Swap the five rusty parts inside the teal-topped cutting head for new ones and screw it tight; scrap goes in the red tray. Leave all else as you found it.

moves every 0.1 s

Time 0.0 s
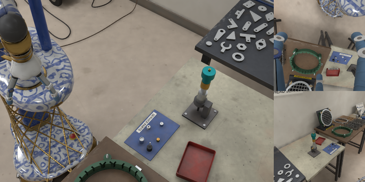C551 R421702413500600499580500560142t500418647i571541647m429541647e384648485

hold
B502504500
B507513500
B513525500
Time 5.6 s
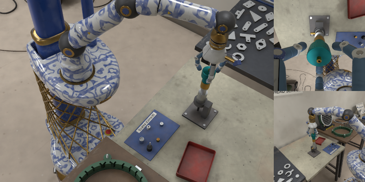C551 R574733463500600500407500463063t500460646i534520646m466520646e496673485

R500500500
hold
Rt500503500i498499500m502499500
Rt500505500i496498500m504498500
hold
Rt500505500i496498500m504498500
Rt500505500i496498500m504498500
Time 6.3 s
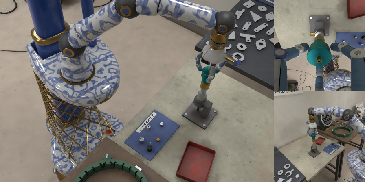C551 R574733463500600500407500463056t500465646i531518646m469518646e496673485

Rt500505500i496498500m504498500
Rt500499500i496498500m504498500
Rt500499500i496497500m499500500
Rt500510497i489493496m511493496
Rt500521493i478487490m523486490
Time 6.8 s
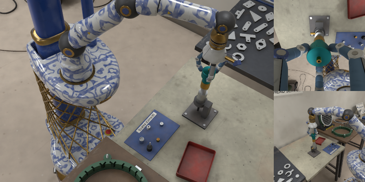C551 R574733463500600500407500463049t500467647i527516647m471516646e496673485

R500500500500499500500t500528488i469482482m532482482
R500499500500492500500
R500499500500485500500m531482483
R499499500500481500500i472481483
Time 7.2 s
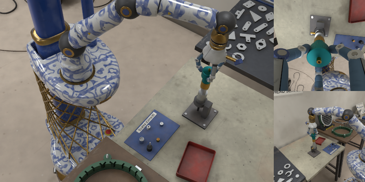C551 R575733463500600500413500450045t500470646i524517646m471514646e496673485

R499499501500479500500m533485483
R499499501500476500500
R499499501500472499500
R499499500500465499500
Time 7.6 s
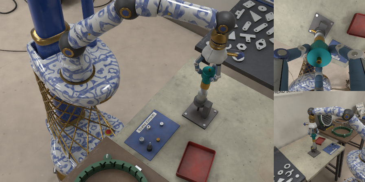C551 R575733463500600500439500421045t500470646i524516646m472515646e496673483

R499499500500458500500i473480484m533486483
R499499500500452500500
R499499500501447499500
R499499500501445499500
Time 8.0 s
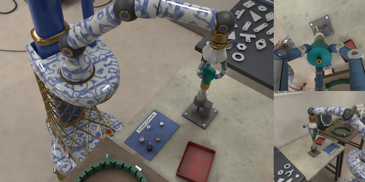C551 R574733463500600500509500400045t500470646i526516646m473515646e495672481

R499499500500445500500
R500499500500445500500
R500499500501445499500i471480482
R500499500501445499500
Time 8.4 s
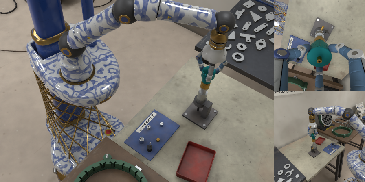C551 R574733463500600500580500440045t500470646i526516646m473516646e494673478

R500499500500444499500
R500498500500444500500
R500498500500445500500
R500499500501445499500
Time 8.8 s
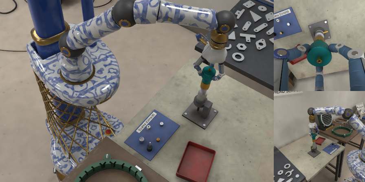C551 R574733463500600500598500520045t500470646i526515646m474516646e494674475

R500498500501445499500
R500498500500445500500
R500498501500445500500
R500498501501445499500
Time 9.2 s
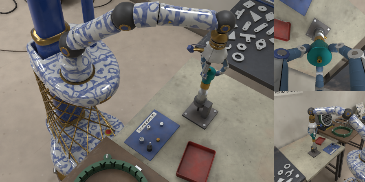C551 R574733463500600500551500586045t500470646i527515646m474516646e494675471

R500498500501445499500
R500498500500445499500
R500498501500445499500
R499498501500445500500
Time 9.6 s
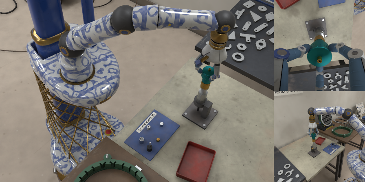C551 R574733463500600500471500596045t500470646i527515646m474516646e493676468

R500498501500449500500
R500498500501468500500
R499498500i469481482m530486484
R499498501500498500500
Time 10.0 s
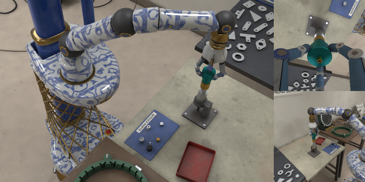C551 R574733463500600500437500577045t500470646i527515646m474516646e493677466

hold
hold
R499499500500500500500
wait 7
Rt500524490i470482483m529486485
Rt500512496i485491494m515493495
R499498500501501500500t500499500i500500501m500500501
